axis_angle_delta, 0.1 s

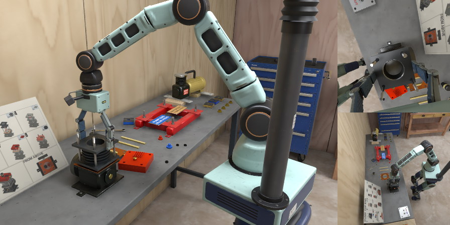R 499 242 163, 0 0 -100, 98 21 1, 111. Base. Camera -294 757 605, 62 -70 -34, -74 -67 2

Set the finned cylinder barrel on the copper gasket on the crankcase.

position: -0.1 0.0 0.0; rotation: 0.05 -0.12 0.99 0.2; gripper: 10.0
base: 0.0 0.0 0.0
